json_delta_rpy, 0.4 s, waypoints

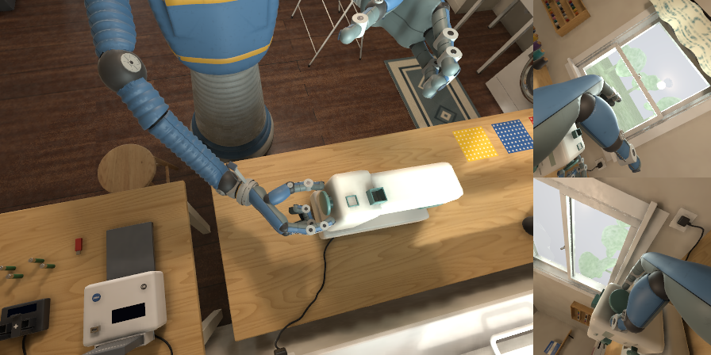R 859 179 1009, 3 98 19, 100 -3 1, 53, tips 26 20 198, 26 128 200, 11 69 115, -19 66 101. L 689 273 1386, 79 -61 5, -61 -79 -1, 154, tips 26 17 196, 37 -167 199, 7 -168 200, -22 -169 194. Camera 998 -55 1722, -33 12 -94, 22 97 5

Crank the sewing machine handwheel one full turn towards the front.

{"right": {"position": {"x": -0.4, "y": -0.1, "z": 0.0}, "rotation": {"roll": 1.9, "pitch": 15.9, "yaw": -0.3}, "thumb": {"thumb_x": 0.2, "thumb_y": 0.8, "thumb_z": 0.0}, "index": {"index_x": 0.0, "index_y": 0.6, "index_z": 0.0}, "middle": {"middle_x": 0.0, "middle_y": 0.9, "middle_z": 3.5}, "ring": {"ring_x": 0.0, "ring_y": -1.9, "ring_z": 5.8}}, "left": {"position": {"x": -0.2, "y": -0.2, "z": 0.1}, "rotation": {"roll": 0.1, "pitch": 0.0, "yaw": 0.0}}}
